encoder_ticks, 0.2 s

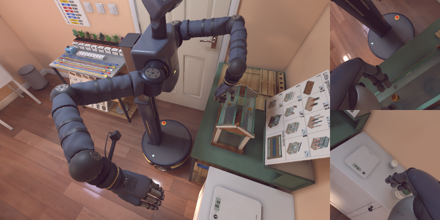R joints 76 144 -74 105 127 -65 -42, 161 -620 358, 0 0 -100, 100 0 0, 96, tips 15 -12 123, 21 106 124, 4 106 125, -13 107 122, -28 104 102. L joints 101 1 -97 92 107 -84 -98, 427 -79 257, 51 -5 -86, 85 -12 51, 28, tips 15 -25 124, 23 -68 125, 6 -68 125, -10 -41 65, -22 -40 58. Torso joints 776. Base. Camera 299 -697 913, -22 57 -79, 96 27 -8
2908,3690,1209,3242,3492,1303,1573,96,15,-12,123,21,106,124,4,106,125,-13,107,122,-28,104,102,3192,2062,942,3099,3261,1087,929,28,15,-25,124,23,-68,125,6,-68,125,-10,-41,65,-22,-40,58,776,0,0,2048

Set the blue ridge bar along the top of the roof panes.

2906,3690,1211,3241,3493,1303,1574,96,15,-12,123,21,106,124,4,106,125,-13,107,122,-28,104,102,3209,2062,950,3101,3280,1079,930,29,15,-25,124,23,-68,125,6,-69,125,-10,-41,66,-21,-40,58,775,0,0,2048
